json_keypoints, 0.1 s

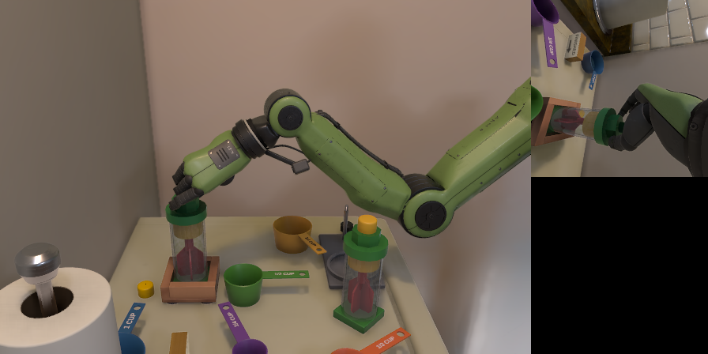R 720 -125 186, 55 -44 -71, 63 78 0, 25, tips 14 18 124, 15 72 125, 6 45 63, -10 43 56. Base. Camera 605 606 553, -2 -91 -41, -100 2 0
{"arm": {"points": [653.5, -71.5, 270.3, 705.4, -142.5, 185.5, 734.0, -107.2, 185.7], "thumb": [13.9, 17.9, 124.4], "index": [15.0, 71.9, 125.2], "middle": [6.4, 44.7, 63.1], "ring": [-10.2, 42.7, 56.4]}, "base": [0.0, 0.0, 0.000]}

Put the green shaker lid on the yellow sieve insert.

{"arm": {"points": [686.4, -82.8, 292.0, 709.5, -135.0, 185.4, 733.4, -116.2, 185.6], "thumb": [17.9, 39.9, 119.4], "index": [18.0, 50.9, 119.2], "middle": [6.5, 44.8, 63.1], "ring": [-10.2, 42.7, 55.4]}}
